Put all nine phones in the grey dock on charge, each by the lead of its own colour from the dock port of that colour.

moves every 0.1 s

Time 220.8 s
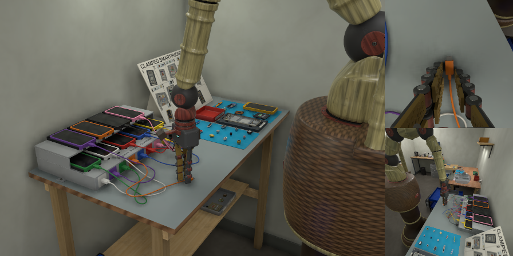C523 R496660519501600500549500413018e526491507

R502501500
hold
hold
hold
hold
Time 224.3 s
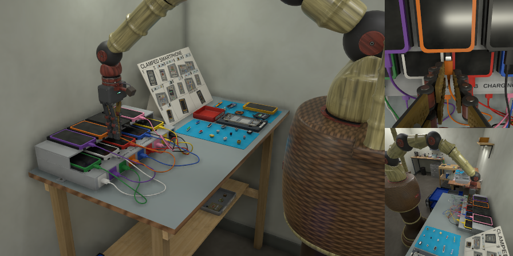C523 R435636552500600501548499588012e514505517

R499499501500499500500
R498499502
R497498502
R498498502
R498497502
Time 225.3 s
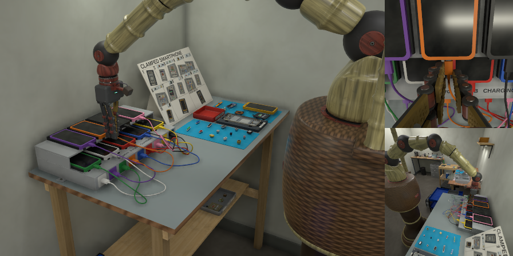C523 R433637554500600501547499588012e513508518

R493495505
R495495504501500502500
R495495504
hold
hold
R498496502501500502500
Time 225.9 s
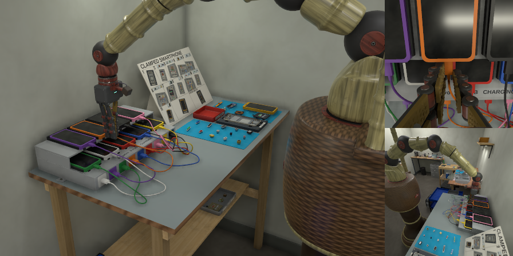C523 R432637554501600501547499588012e513510518

R502497501500500501510
R502498500500500501507
hold
R502498500
hold
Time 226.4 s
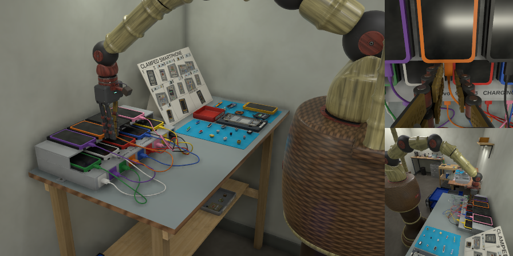C523 R432637554500600501547499588019e513508518

hold
R502497500
R502492500
R503486500
R505476498
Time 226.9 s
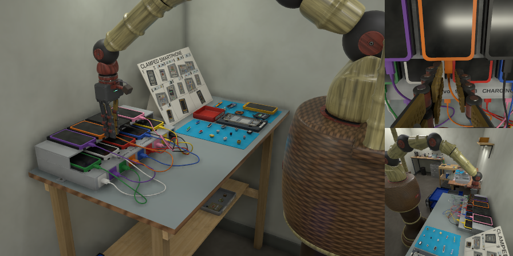C523 R432635554500600501547499588019e514506518

R511469496500500500540
R524466489500501500540
R539470482500501500540
R551476476500501500540
R556481473500501499540
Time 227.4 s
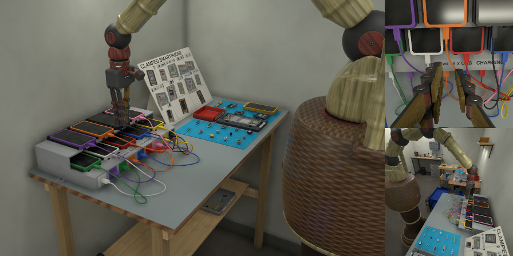C523 R446621547499600501548499588022e524486513

R559485472499501499540
R558486472499501498540
R556486473499501498540
R552487475499500499540
R545489478499500499540
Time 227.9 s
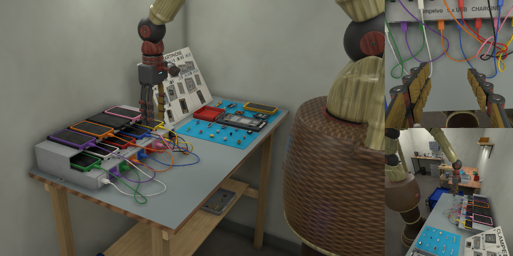C523 R474614533499600501549499587064e540466505

R538490482499500499540
R530493486499501499540
R522494490500501499540
R513496494500500499540
R506497498500500499533
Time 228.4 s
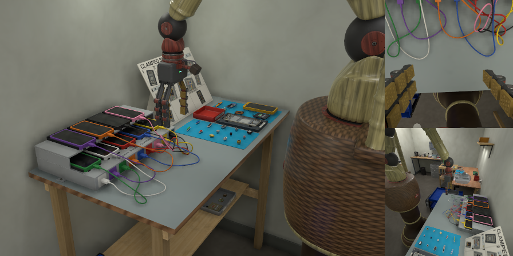C523 R487611527500600501550499587108e548459501

hold
hold
hold
hold
hold
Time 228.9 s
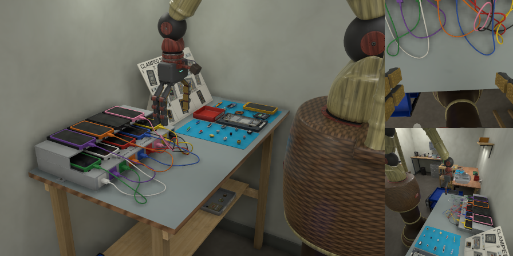C523 R488611527501600501550499587132e548459501

hold
hold
hold
hold
hold
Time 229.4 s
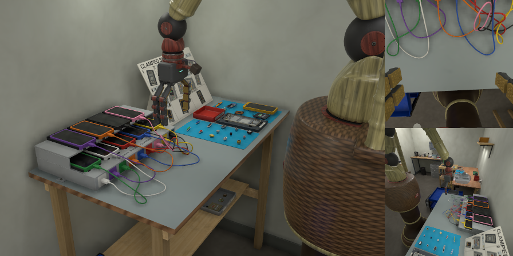C523 R488611527501600501550499587132e548459501

done
